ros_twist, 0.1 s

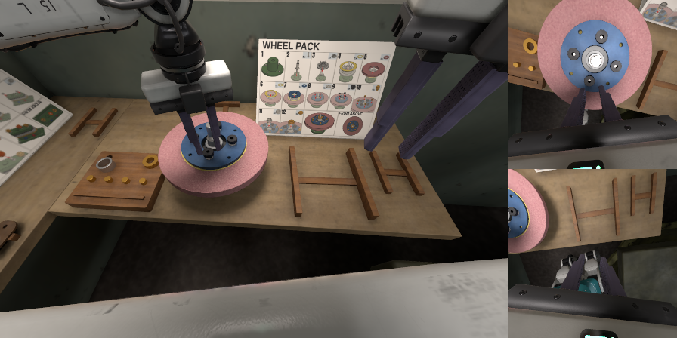R 300 -210 303, 0 0 -100, -42 -91 0, 35. L 433 69 184, 1 0 -100, 24 -97 0, 30. Base. Head -5 54. Camera 142 -7 485, 58 -6 -81, -9 -100 0

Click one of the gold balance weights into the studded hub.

right_twist: {linear: {x: 0.000, y: 0.000, z: 0.000}, angular: {x: 0.00, y: 0.00, z: 0.00}}
right_gripper: {position: 0.035}
left_twist: {linear: {x: -0.078, y: 0.224, z: -0.003}, angular: {x: 0.04, y: 0.02, z: 0.35}}
left_gripper: {position: 0.030}
cmd_vel: {linear: {x: 0.000, y: 0.000}, angular: {z: 0.00}}
head: {pan: 0.00, tilt: 0.00}
